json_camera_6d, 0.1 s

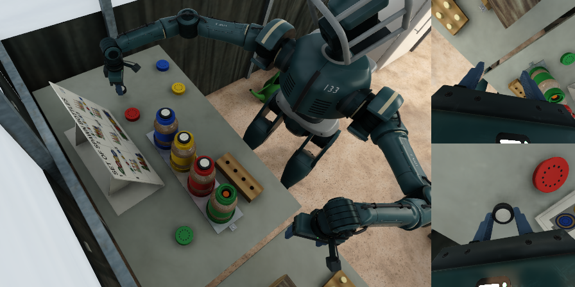R -401 -235 1191, -11 51 85, 13 86 -50, 43. L 239 258 766, -12 51 85, -97 -24 1, 76. Base. Camera 996, 12 -52 -85
{"right": {"position": [-0.401, -0.235, 1.191], "rotation": [0.985, -0.053, 0.161, 0.127, 0.859, -0.496], "gripper": 0.043}, "left": {"position": [0.239, 0.258, 0.766], "rotation": [-0.211, 0.824, -0.526, -0.971, -0.240, 0.013], "gripper": 0.076}, "base": [0.000, 0.000, 0.000]}

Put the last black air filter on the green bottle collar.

{"right": {"position": [-0.378, -0.236, 1.146], "rotation": [0.986, -0.054, 0.160, 0.127, 0.859, -0.495], "gripper": 0.039}, "left": {"position": [0.239, 0.258, 0.766], "rotation": [-0.211, 0.824, -0.526, -0.971, -0.240, 0.013], "gripper": 0.076}, "base": [0.000, 0.000, 0.000]}
